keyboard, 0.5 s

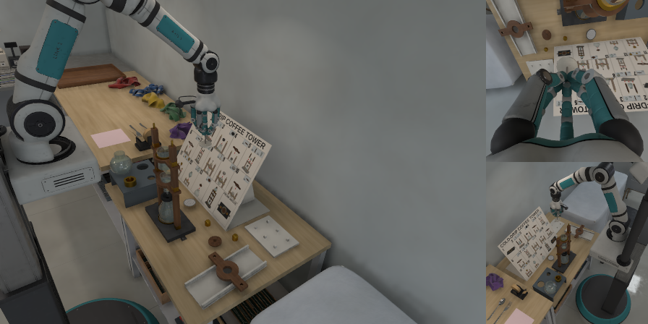R -102 550 1066, 0 100 0, 41 0 91, 8, tips 0 -13 147, 12 -4 146, 7 9 147, -7 9 148, -11 -4 147. Base. Camera 1012, 3 54 84, 100 -6 0

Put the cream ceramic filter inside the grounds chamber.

> a68 f6 w4 q18 x8
